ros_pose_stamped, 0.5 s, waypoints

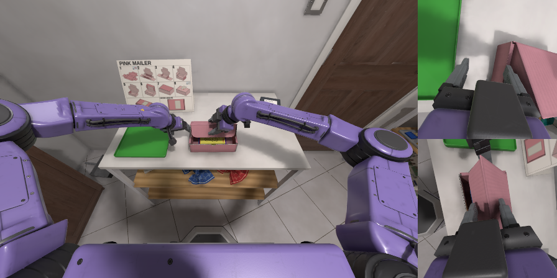R 555 -14 149, 32 50 -80, 93 0 37, 50. L 593 143 80, 43 -20 -88, 1 -97 23, 80. Base. Head 0 52. Camera 123 0 612, 62 0 -79, 0 -100 0
right_pose: {position: {x: 0.5546, y: -0.0145, z: 0.1492}, orientation: {x: -0.636, y: -0.706, z: -0.309, w: 0.048}}
right_gripper: {position: 0.0499}
left_pose: {position: {x: 0.5931, y: 0.1431, z: 0.0798}, orientation: {x: 0.969, y: 0.028, z: 0.218, w: 0.110}}
left_gripper: {position: 0.0804}
base: {forward: 0.0000, left: 0.0000, turn_left: 0.000}
head: {pan: -0.001, tilt: 0.909}

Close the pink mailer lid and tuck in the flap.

right_pose: {position: {x: 0.5458, y: -0.0135, z: 0.1185}, orientation: {x: -0.613, y: -0.708, z: -0.351, w: 0.005}}
right_gripper: {position: 0.0429}
left_pose: {position: {x: 0.5925, y: 0.1431, z: 0.0739}, orientation: {x: 0.971, y: 0.025, z: 0.214, w: 0.103}}
